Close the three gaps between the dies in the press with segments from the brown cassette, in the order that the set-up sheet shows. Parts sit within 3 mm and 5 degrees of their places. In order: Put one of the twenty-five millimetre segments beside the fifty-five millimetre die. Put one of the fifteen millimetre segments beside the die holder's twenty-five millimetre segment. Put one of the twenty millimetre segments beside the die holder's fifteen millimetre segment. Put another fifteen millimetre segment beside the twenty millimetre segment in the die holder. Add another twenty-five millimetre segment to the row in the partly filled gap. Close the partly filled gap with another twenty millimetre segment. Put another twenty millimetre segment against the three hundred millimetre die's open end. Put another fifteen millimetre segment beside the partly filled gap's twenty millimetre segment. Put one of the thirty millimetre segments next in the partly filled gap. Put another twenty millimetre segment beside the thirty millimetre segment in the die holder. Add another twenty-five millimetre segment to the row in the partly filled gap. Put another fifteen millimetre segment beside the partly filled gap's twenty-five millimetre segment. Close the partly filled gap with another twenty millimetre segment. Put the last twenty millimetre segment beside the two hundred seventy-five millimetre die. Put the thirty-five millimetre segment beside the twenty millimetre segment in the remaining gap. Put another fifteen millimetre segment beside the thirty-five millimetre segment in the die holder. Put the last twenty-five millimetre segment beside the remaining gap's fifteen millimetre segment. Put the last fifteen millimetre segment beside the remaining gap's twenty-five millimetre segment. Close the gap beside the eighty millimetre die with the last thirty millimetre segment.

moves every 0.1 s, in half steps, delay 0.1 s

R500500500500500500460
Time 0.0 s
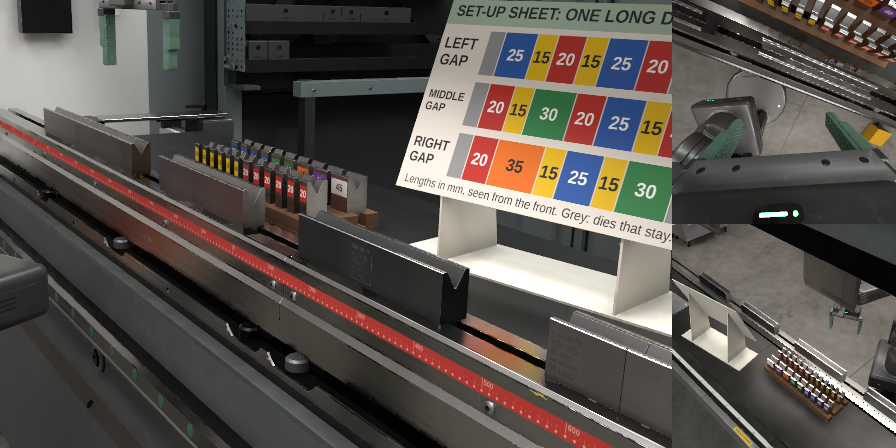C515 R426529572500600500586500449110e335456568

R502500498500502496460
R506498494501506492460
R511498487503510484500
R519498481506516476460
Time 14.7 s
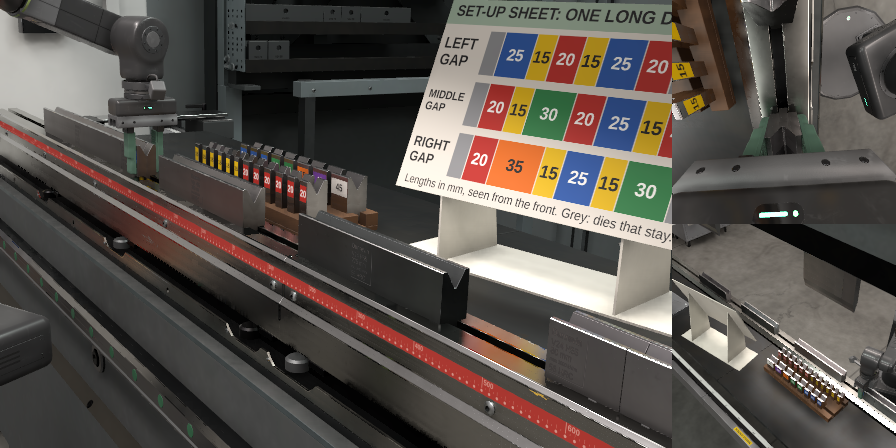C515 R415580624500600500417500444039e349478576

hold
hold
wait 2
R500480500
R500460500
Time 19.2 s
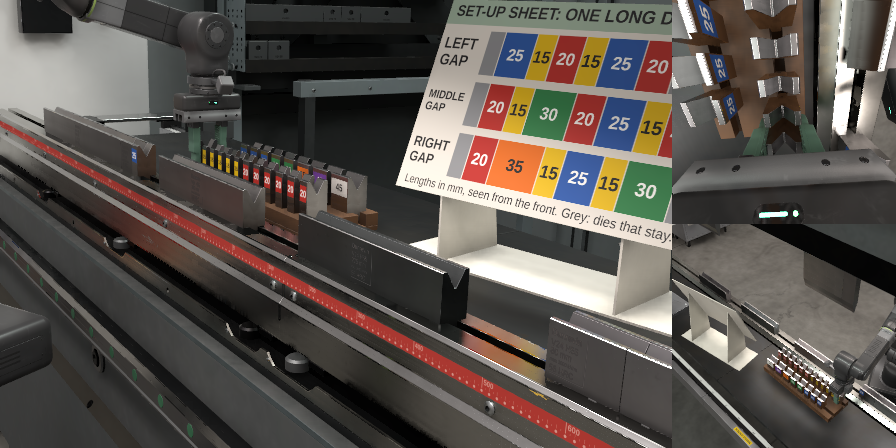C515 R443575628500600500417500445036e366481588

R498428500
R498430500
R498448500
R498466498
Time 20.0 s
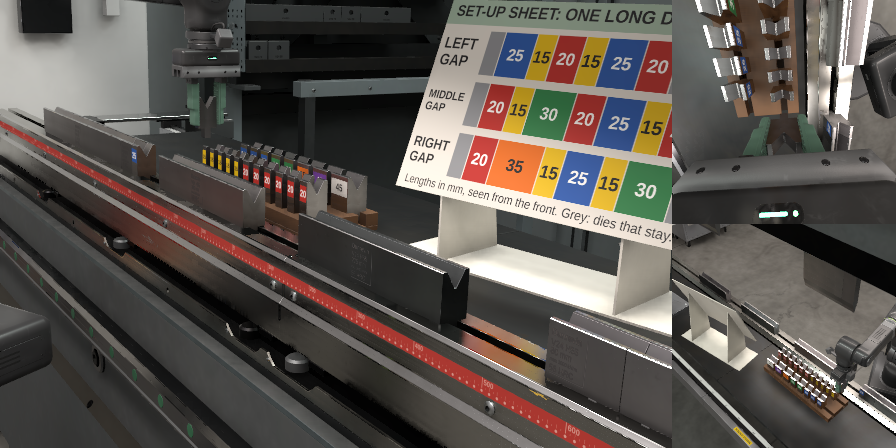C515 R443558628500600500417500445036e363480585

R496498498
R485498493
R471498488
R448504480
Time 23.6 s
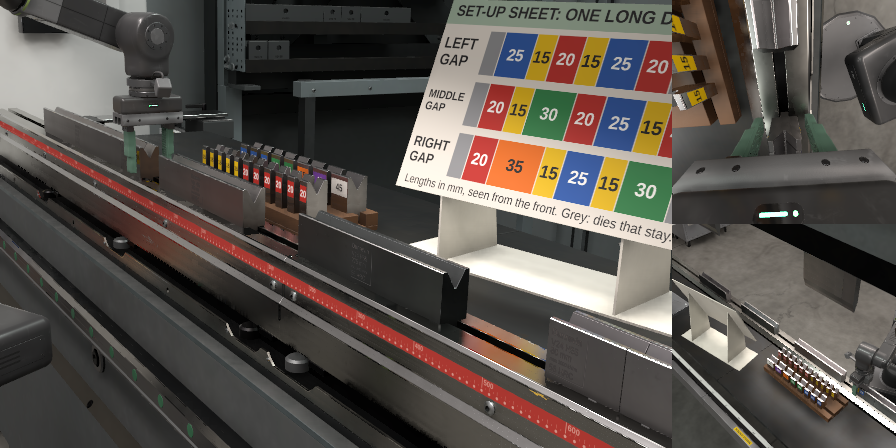C515 R418577619500600500417500444055e349478574

R500434498
R512440493
R525456486
R544476475
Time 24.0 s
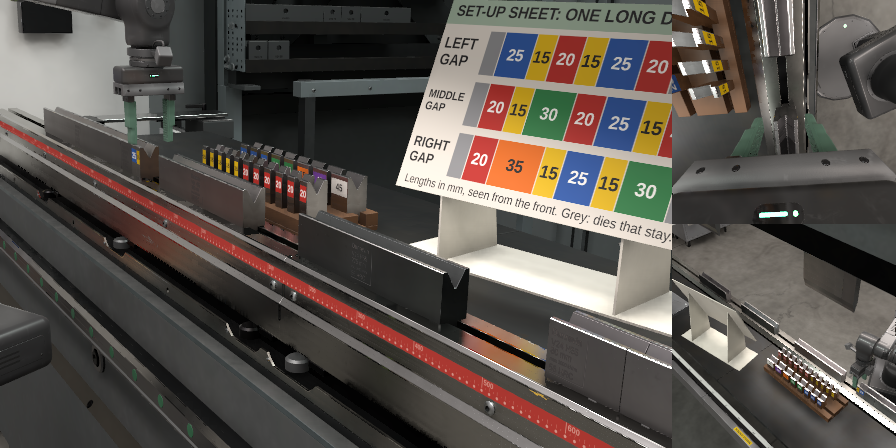C515 R420564618500600501417500444055e345478571

R562488464
R575496457
R583500452
R587500450
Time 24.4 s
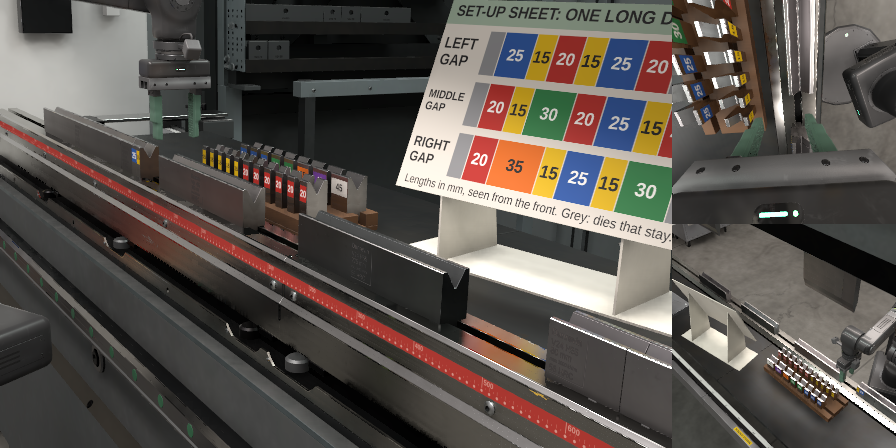C515 R434562610500600501417500444055e351478574

R587500450
R585500450
R583500450
R577500455
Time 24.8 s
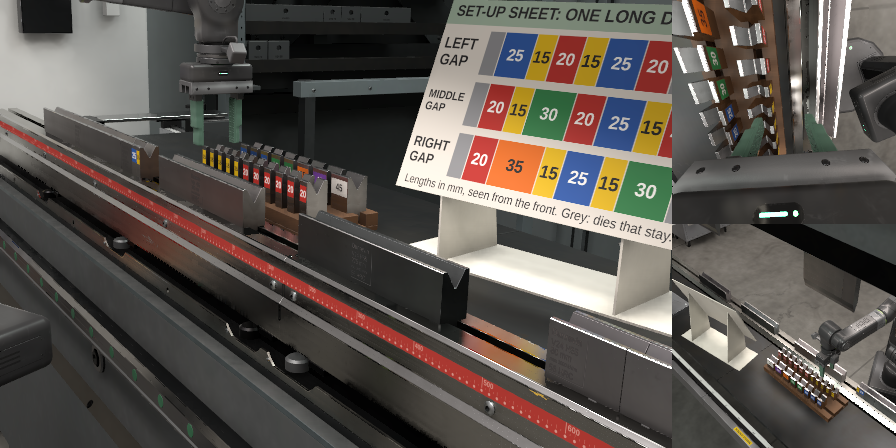C515 R453562599499600501417500444055e364480579

R565500461
R548498473
R533498480
R519498489
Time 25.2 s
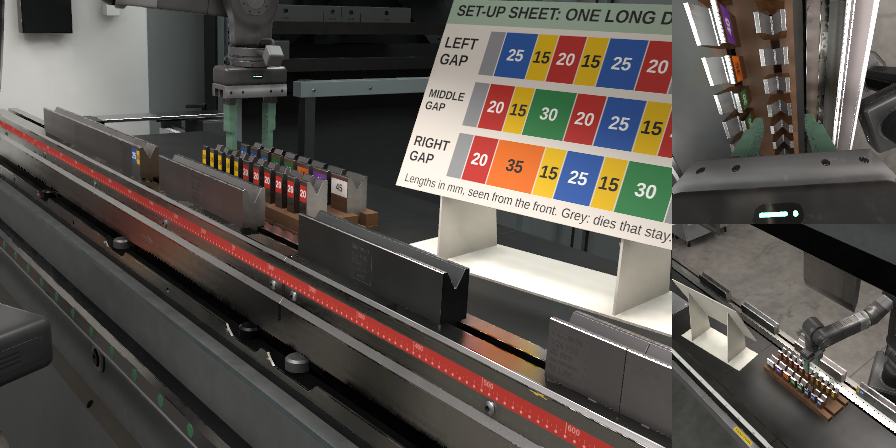C515 R467562591500600501417500444055e377483580

R510500493
R502498498
hold
hold
hold
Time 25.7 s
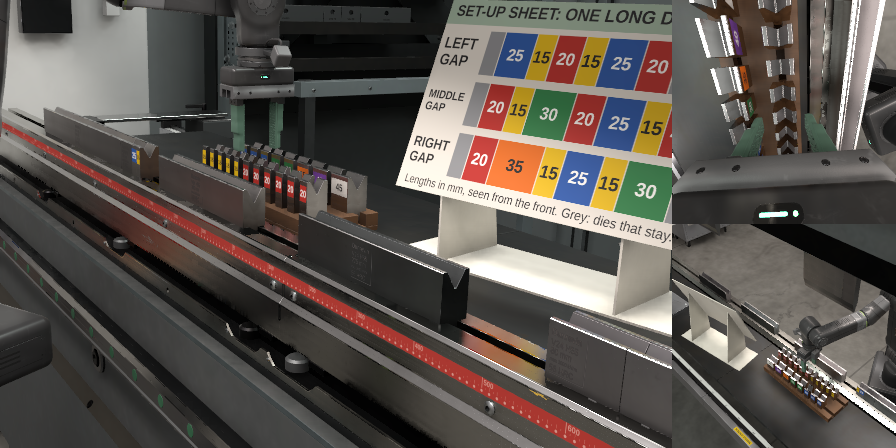C515 R468562590500600500417500444055e378484580

hold
hold
R496498500
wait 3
R496512500
R496526502
R496544502
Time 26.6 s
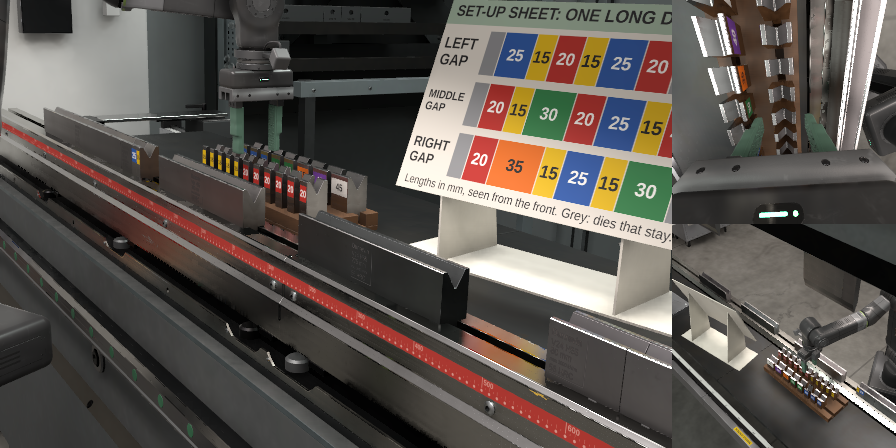C515 R468565590500600500417500444055e379484580

R498556500
R498556500
R498546500
R496530500
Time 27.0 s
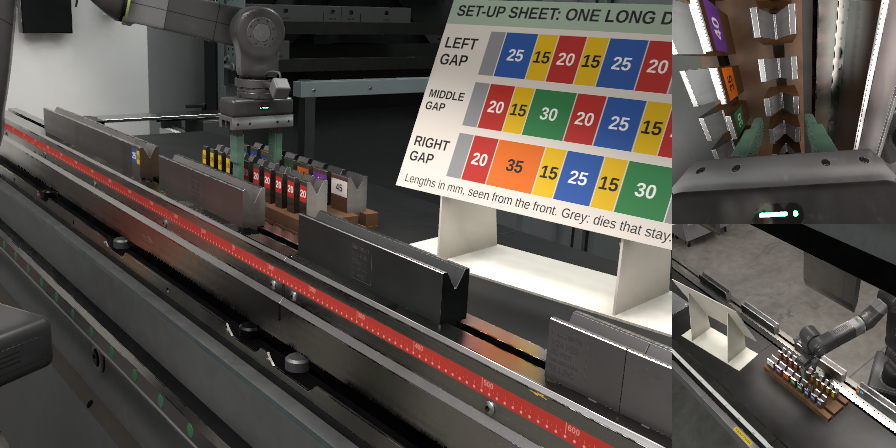C515 R468576590500600500417500444055e382485581

R496516500
hold
R498500500
R498498500498500500460
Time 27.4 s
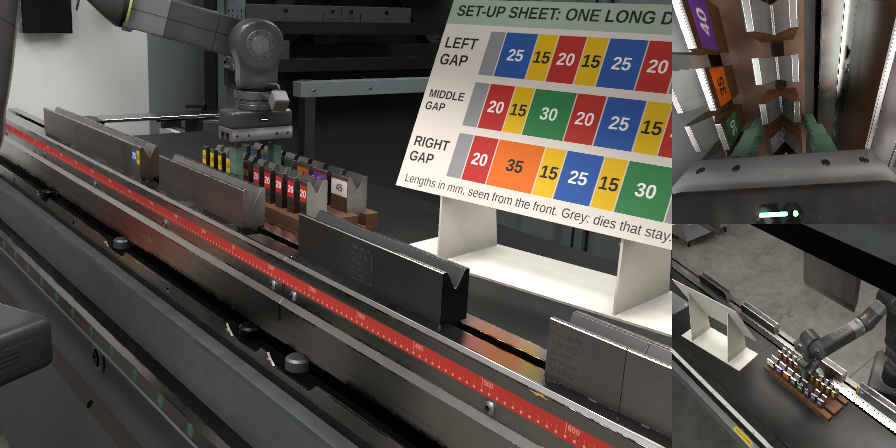C515 R468579590500600500417500444055e382485582

R498498498498500500460
R498498500500500500460
R498498500500502500460
R498498500500500498490
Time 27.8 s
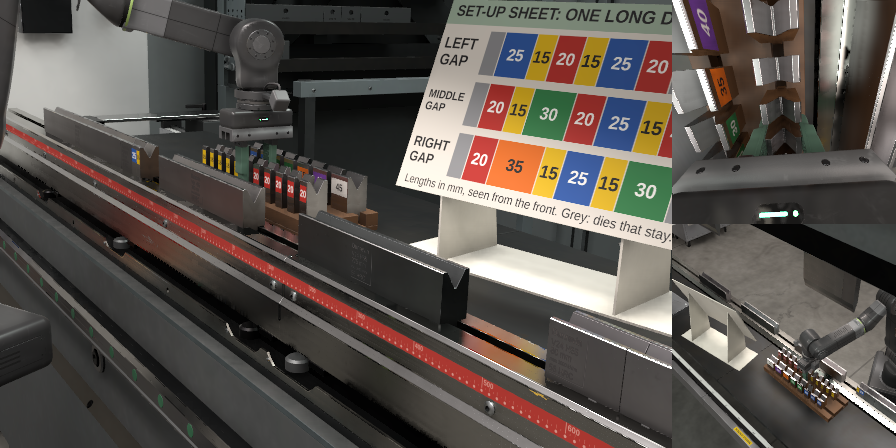C515 R468579590500600500417500444036e383485582

R498498500500500498490
R498496500500500500490
R498486500
R498472500
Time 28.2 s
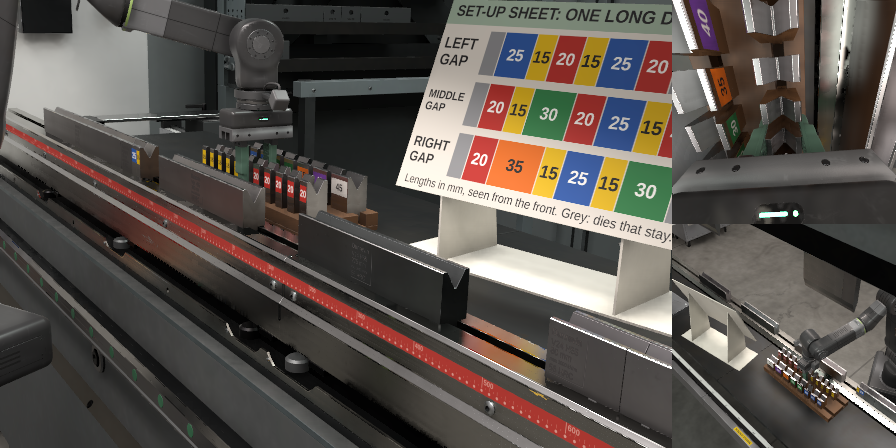C515 R468578590500600500417500444036e382485582

R496452500
R496436500
R498426500
R498428498
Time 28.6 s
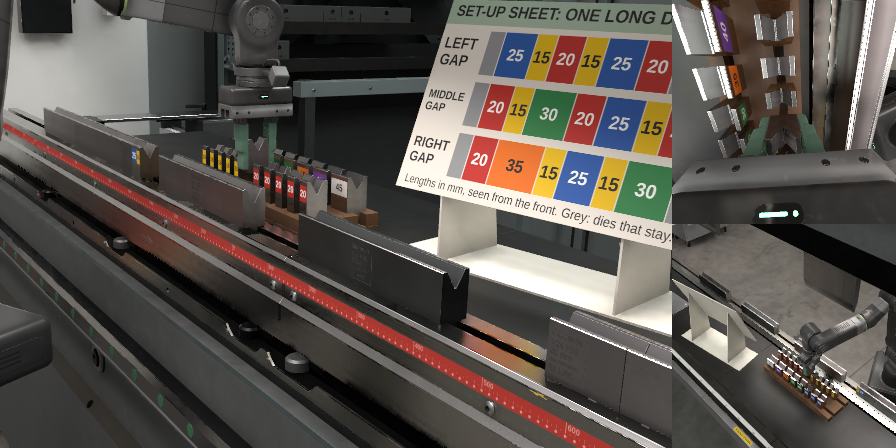C515 R468568590500600500417500444036e380484581

R498446498
R498466500
R498484500
R498492500
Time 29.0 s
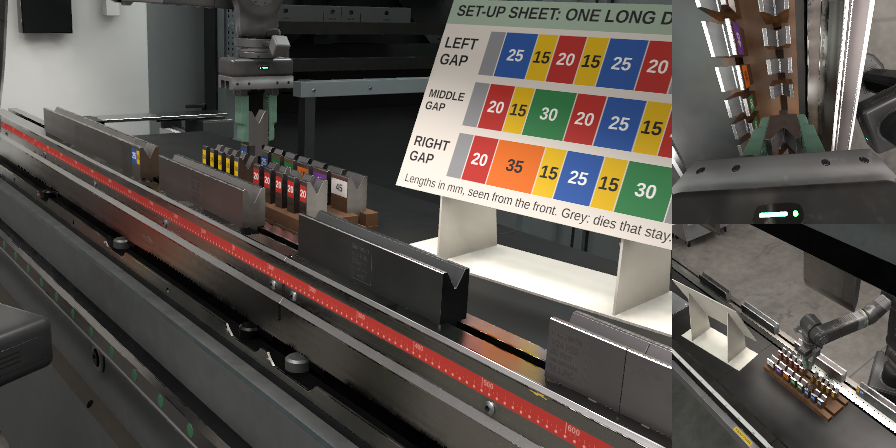C515 R468558590500600500417500444036e377483580

hold
hold
R486498507
R471496514
R454496523
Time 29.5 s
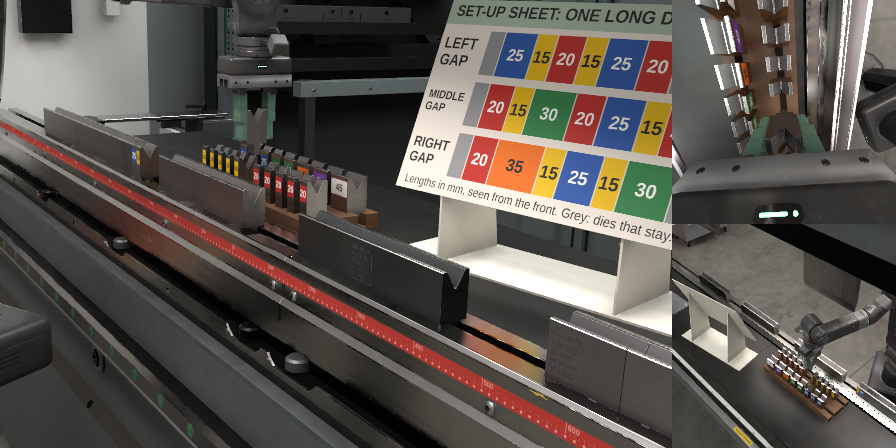C515 R466558591500600500417500444036e377483580

R440496530
R428496535
R419496540502500500500
R415498542
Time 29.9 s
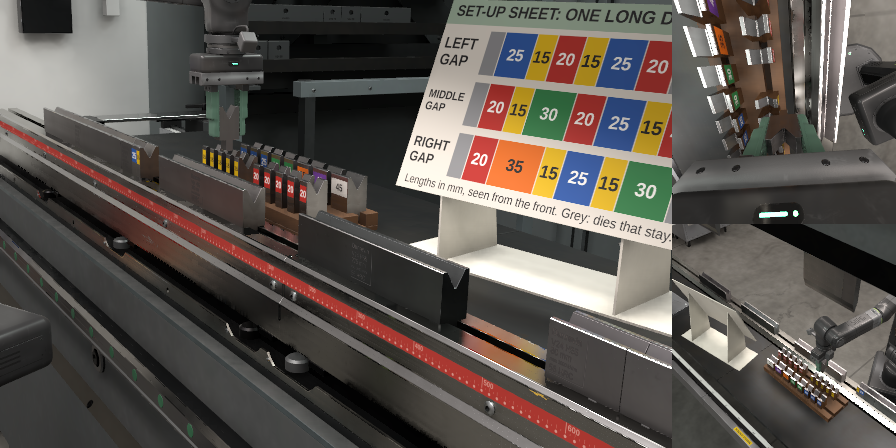C515 R451558599500600500417500444036e363479578

R417498544
R417504544
R419512542
R426530537
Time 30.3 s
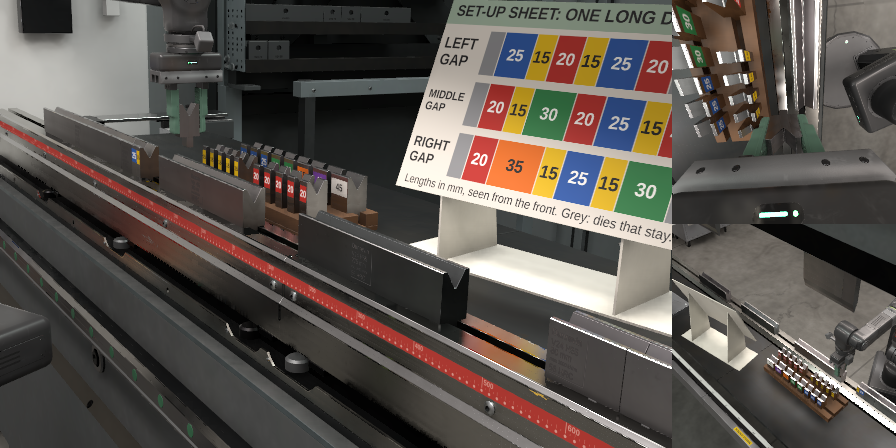C515 R433559609501600500417500444036e350478574

R436546533
R452552523
R467548516
R481536509
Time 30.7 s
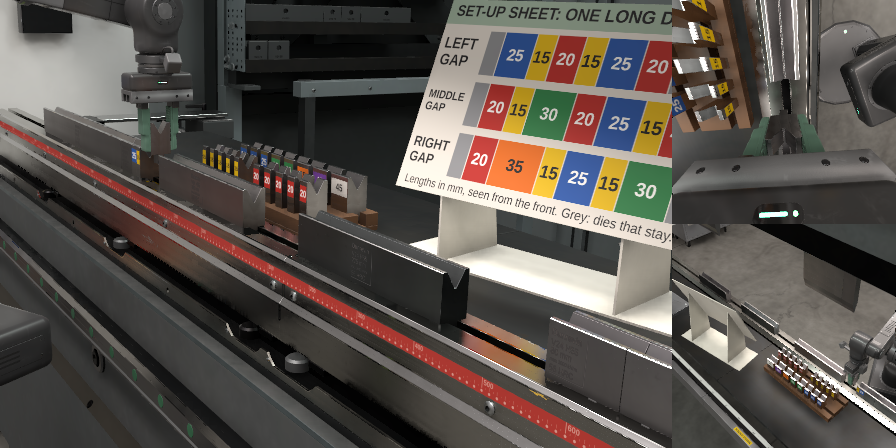C515 R423570614500600500417500444036e347478572

R488522507
R494510502
hold
hold
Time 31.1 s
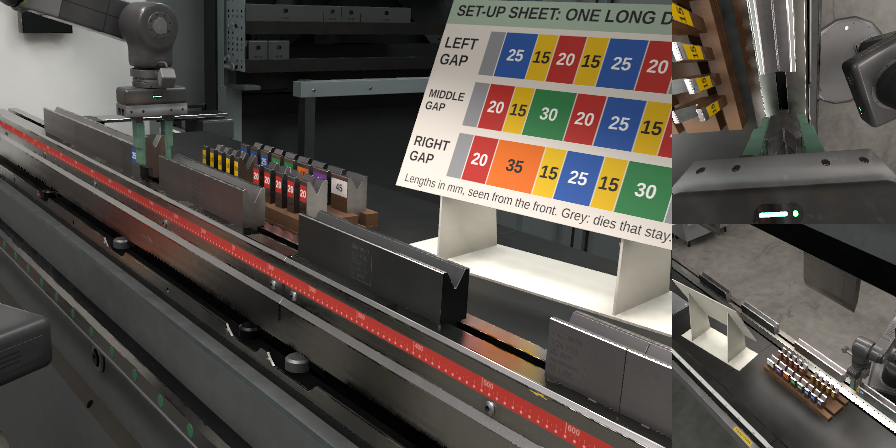C515 R421574615500600500417500444036e347478573

hold
hold
hold
R500498500
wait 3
R500500500
R498502500
R496506502
R496508502
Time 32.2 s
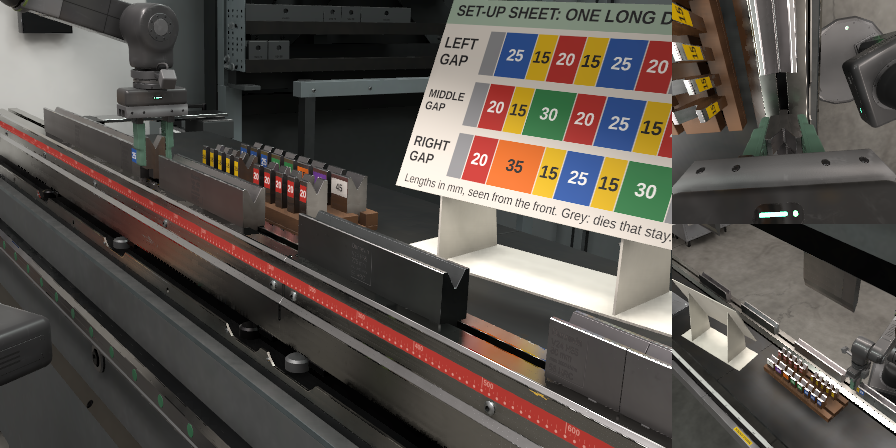C515 R421574615500600500417500444036e348478573

R498508504
R498508504
R496508502
R496508502
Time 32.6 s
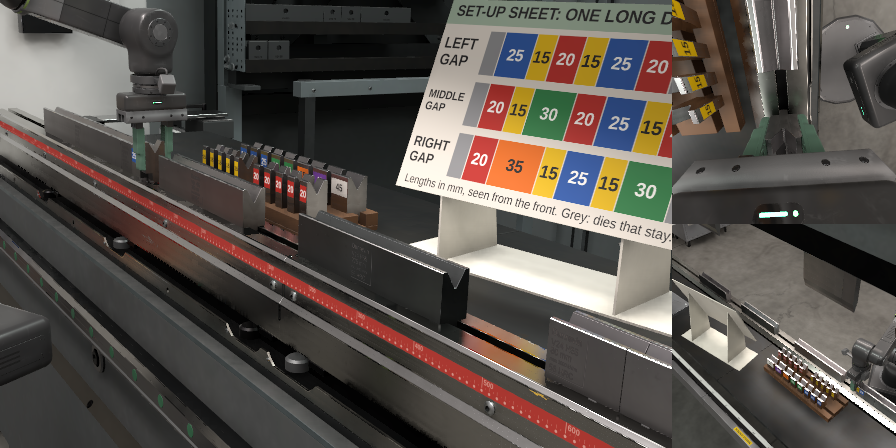C515 R421577616500600500417500444036e349478574

R496508502
R498508502
R498508500500500500519
R500506500
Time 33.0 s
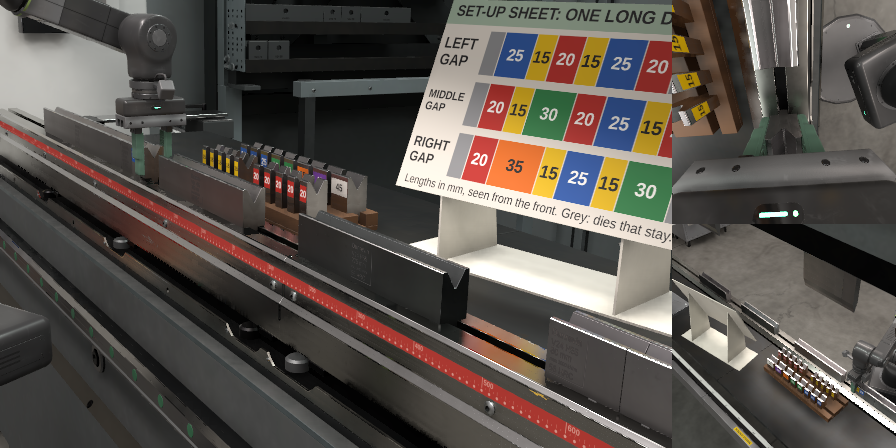C515 R420579616500600500417500444036e349478575

hold
hold
hold
hold
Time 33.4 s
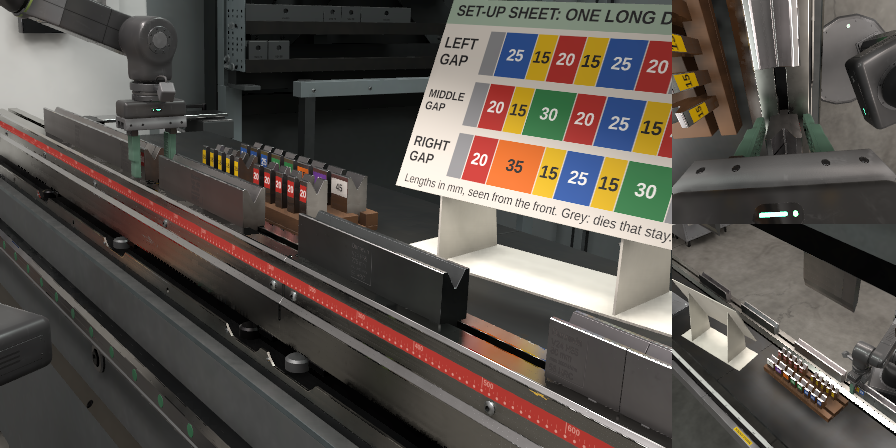C515 R421580616500600500417500444055e350478575

R498498500
hold
hold
hold
R500480500
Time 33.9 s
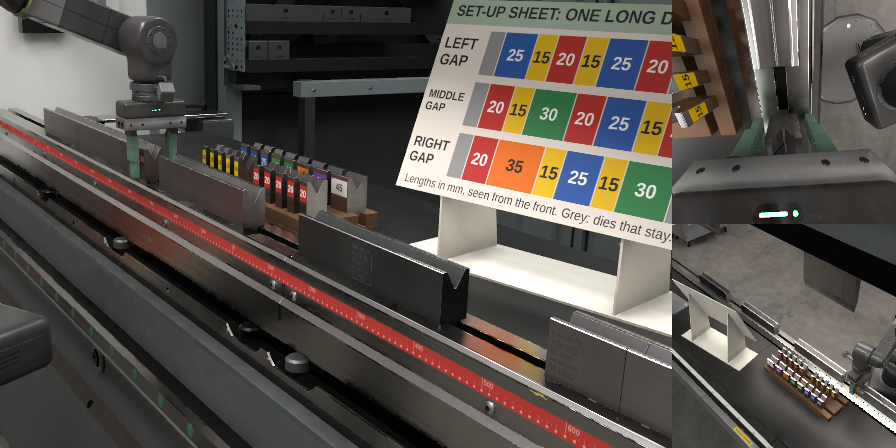C515 R420579616500600500417500444055e350478575

R500460500
R498444498
R500436500
R514440503
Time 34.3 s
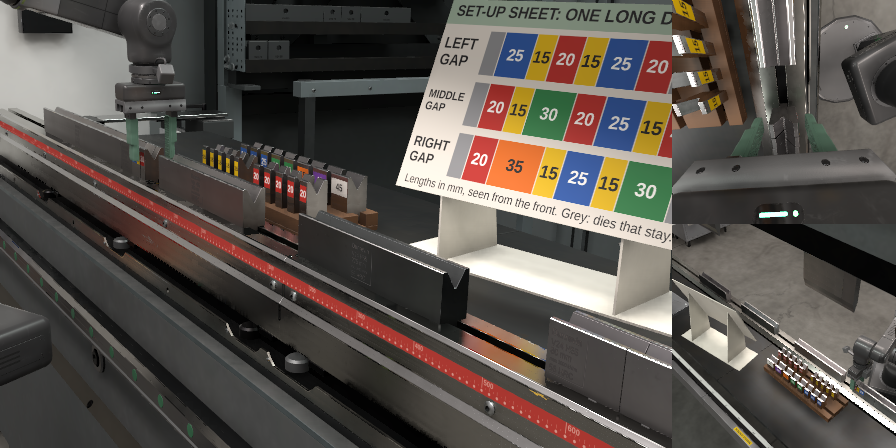C515 R420570616500600500417500444055e347478572

R530456506
R553476512
R573488517
R581496518
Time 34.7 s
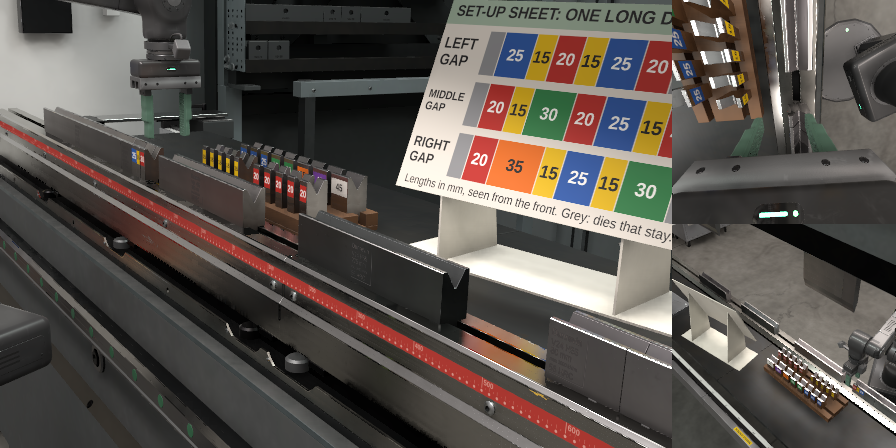C515 R429562618500600500417500444055e349478574

R575500515
R559500512
R541500509
R524500506
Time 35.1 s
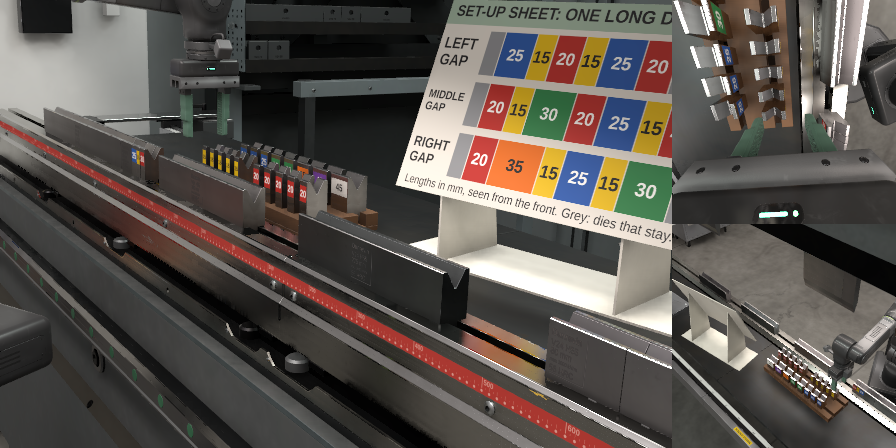C515 R444562621500600500417500444055e362480583

R512498501
R504498500
R500498500
hold
hold
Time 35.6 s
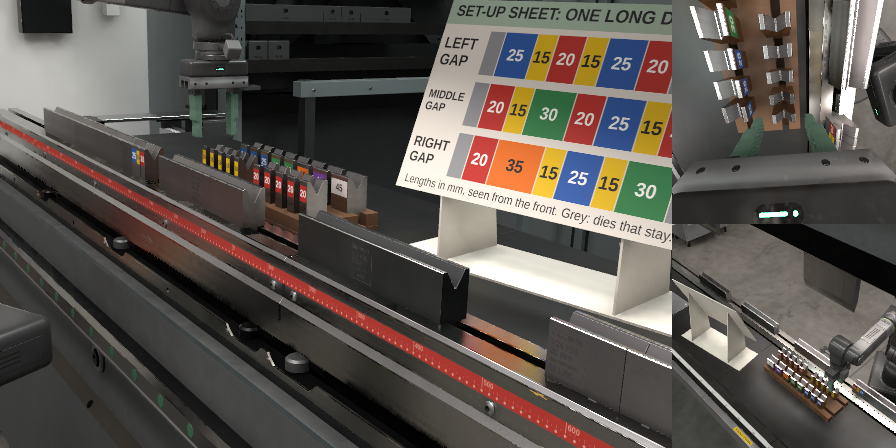C515 R447562622500600500417500444055e365481584

R498512500
R500528500
R500544500
R498556498
R498556498
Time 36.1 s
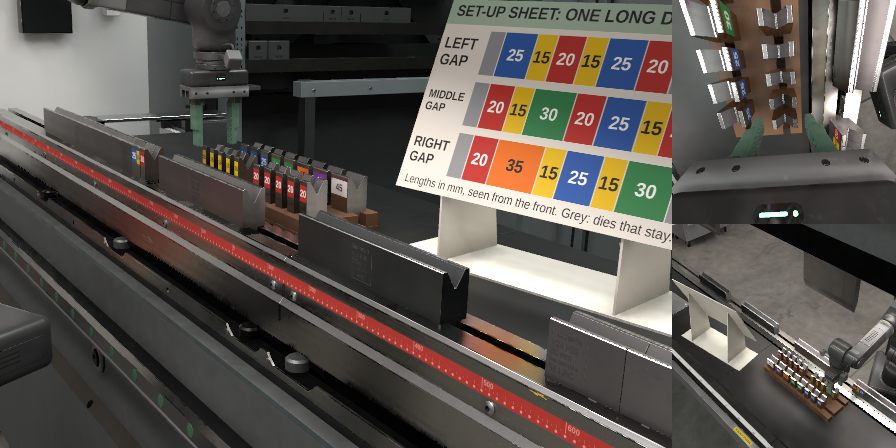C515 R447568622500600500417500444055e366481585

R498546500
R498530500
R498516500
R498506498
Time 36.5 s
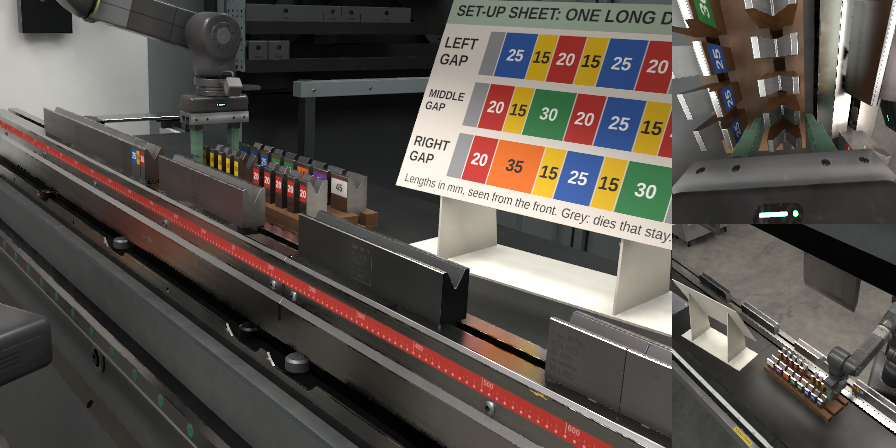C515 R447578622500600500417500444055e369482588

hold
hold
R498498500500500500460
R498498500500500500460
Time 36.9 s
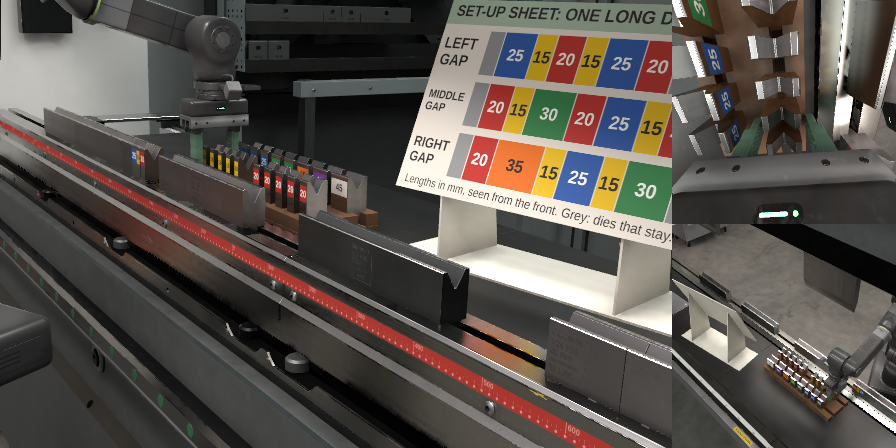C515 R447579622500600500417500444055e369482588

R498500500500500500460
R498500500500500500460
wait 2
R498498500
R498488500
R498472500
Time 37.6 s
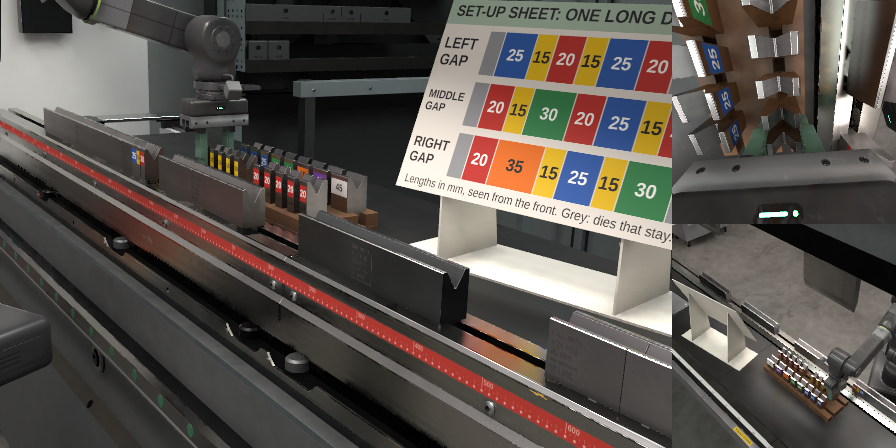C515 R447579622500600500417500444036e370482588

R498452498
R498436498
R500428500
R500430500
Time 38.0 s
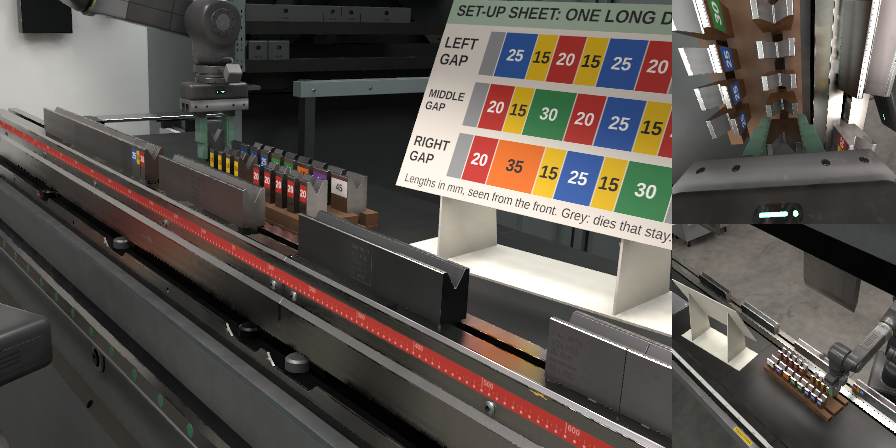C515 R447568622500600500417500444036e366481585

R498448500
R498466498
R498482498
hold
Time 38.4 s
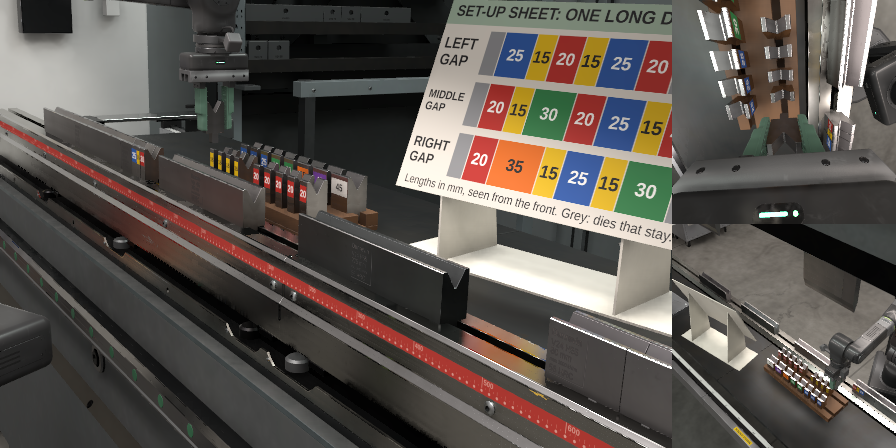C515 R447559622500600500417500444036e364480584

R498498500
hold
R496498498
R485498493
R471498486
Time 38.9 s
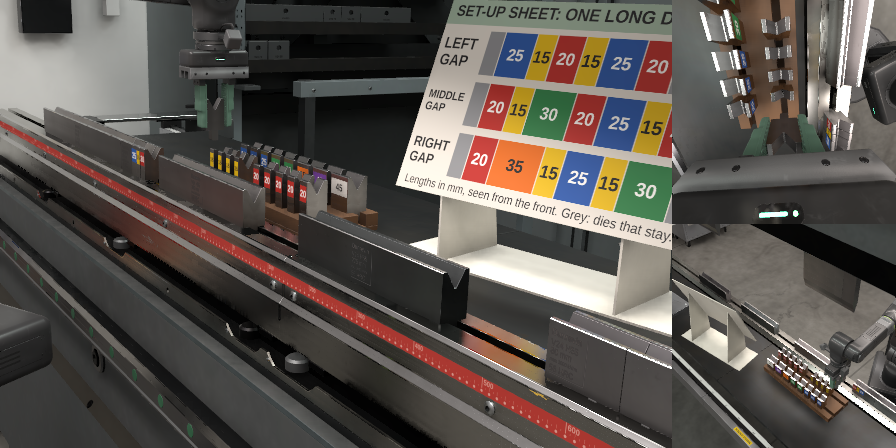C515 R447558621500600500417500444036e364480584

R450504477
R436514468
R429530465
R434544467
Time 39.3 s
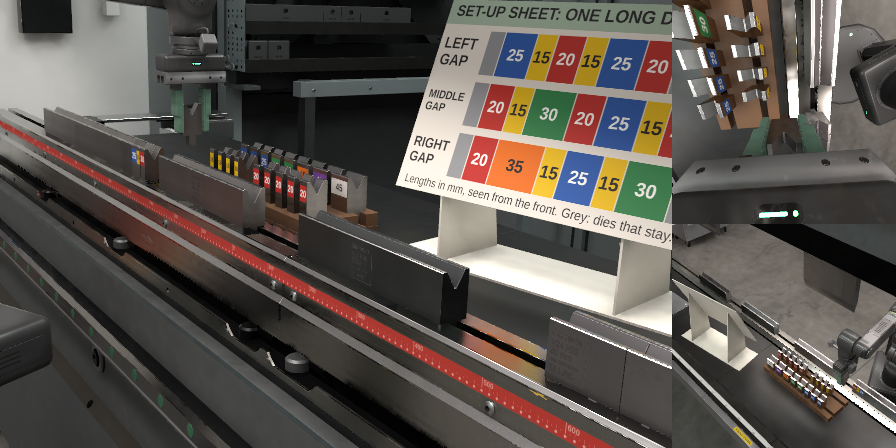C515 R436560616500600500417500444036e356479579

R446552474
R461550481
R477538488
R487522493
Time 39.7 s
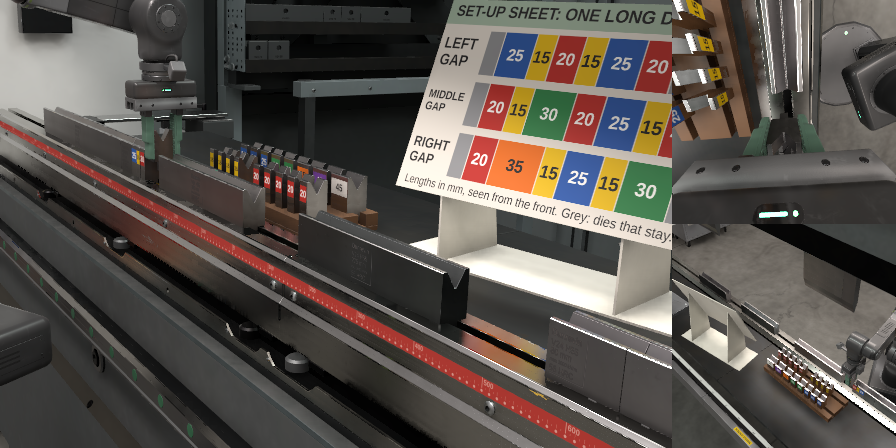C515 R425572611500600500417500444036e349478573

R494510496
hold
R498498500
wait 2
R498502502
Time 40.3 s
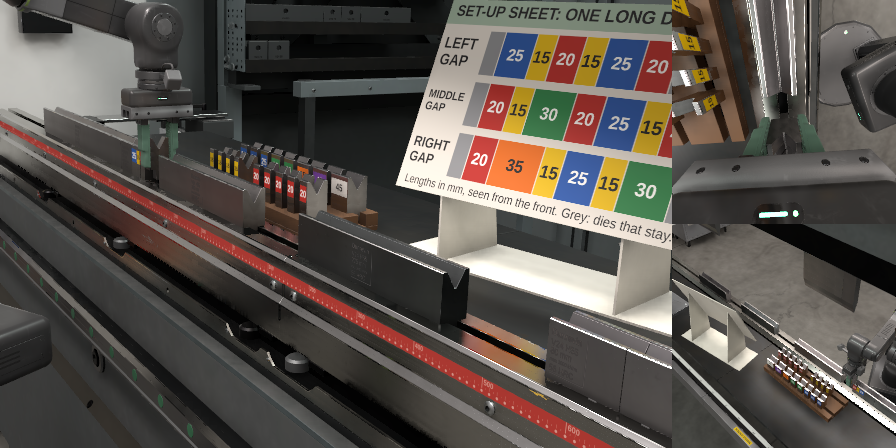C515 R424574610500600500417500444036e348478573

R498506502
R496508502
R496508504
R496508504
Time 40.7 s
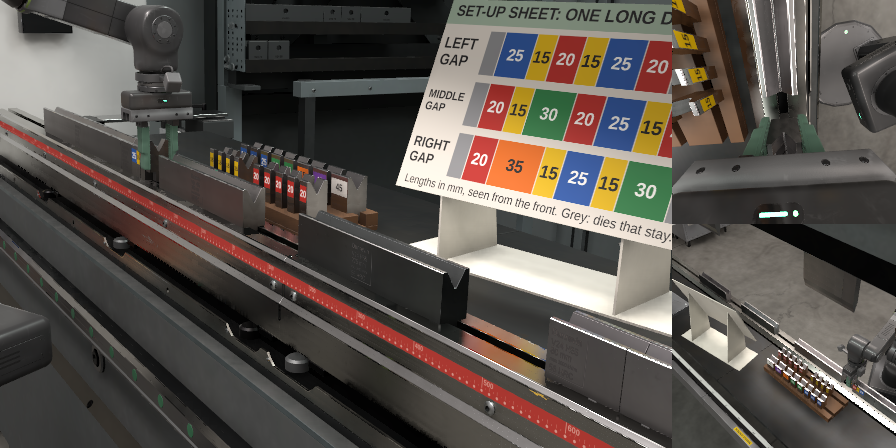C515 R424575611500600500417500444036e349478573

R498508504
R498508502
R496510502
R496510502
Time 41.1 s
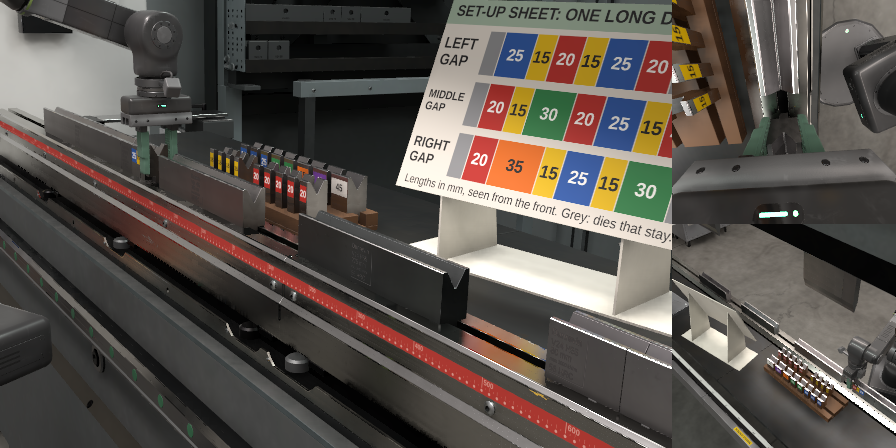C515 R424578612500600500417500444036e350478574

R498508502
R500506500500500500519
hold
hold
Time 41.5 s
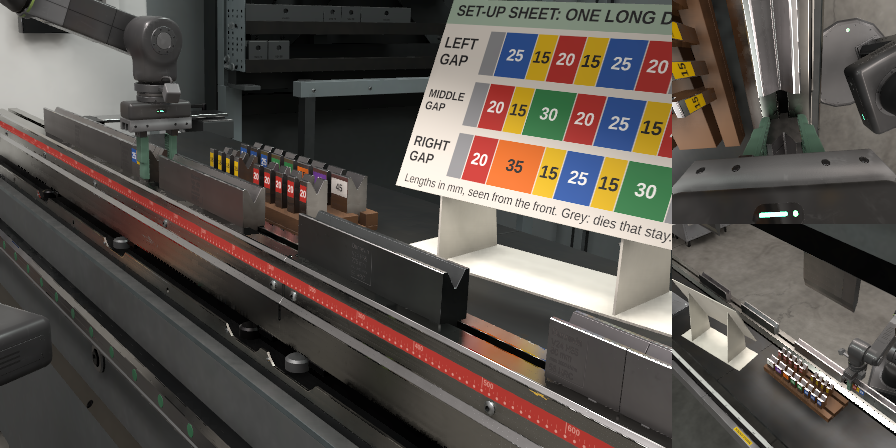C515 R423579612500600500417500444036e350478575

hold
hold
R498500500
hold
